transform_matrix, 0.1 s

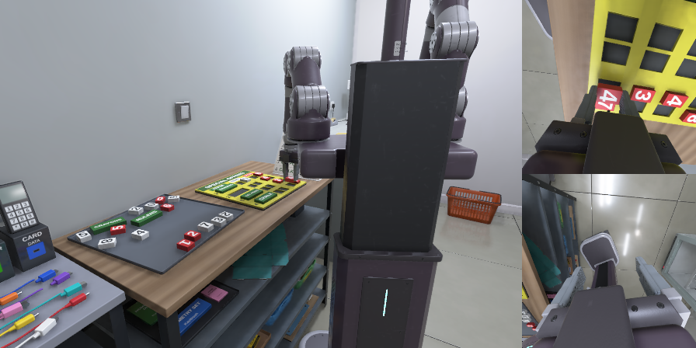R 293 -231 239, 0 0 -100, -21 -98 0, 94. L 423 237 51, 0 0 -100, 50 87 0, 42. Base. Camera -842 252 457, 95 9 -30, 9 -100 -2
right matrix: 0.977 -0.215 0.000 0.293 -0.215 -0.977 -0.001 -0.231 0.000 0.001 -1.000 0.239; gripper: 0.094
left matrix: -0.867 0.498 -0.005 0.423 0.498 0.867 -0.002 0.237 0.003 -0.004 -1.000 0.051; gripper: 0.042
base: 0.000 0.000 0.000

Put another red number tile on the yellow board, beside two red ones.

right matrix: 0.977 -0.215 0.001 0.293 -0.215 -0.977 -0.001 -0.231 0.001 0.001 -1.000 0.239
left matrix: -0.867 0.498 -0.005 0.422 0.498 0.867 -0.001 0.237 0.003 -0.003 -1.000 0.045; gripper: 0.031
